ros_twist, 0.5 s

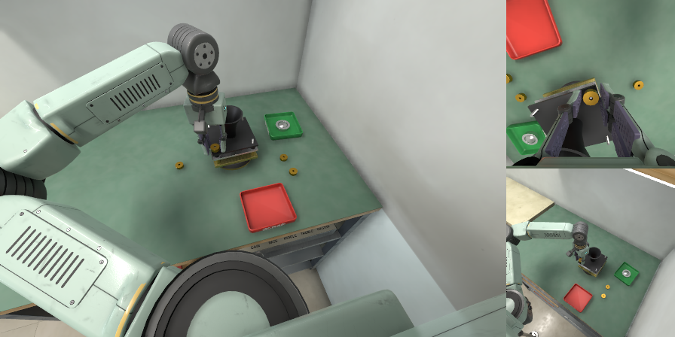R 639 -22 118, 1 -1 -100, 29 96 -1, 31. Base. Head -15 52. Camera 229 -20 520, 60 -16 -79, -26 -96 0

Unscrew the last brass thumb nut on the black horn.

twist: {linear: {x: 0.000, y: 0.000, z: 0.001}, angular: {x: 0.01, y: 0.01, z: 0.28}}
gripper: {position: 0.015}
cmd_vel: {linear: {x: 0.000, y: 0.000}, angular: {z: 0.000}}
head: {pan: 0.00, tilt: 0.00}
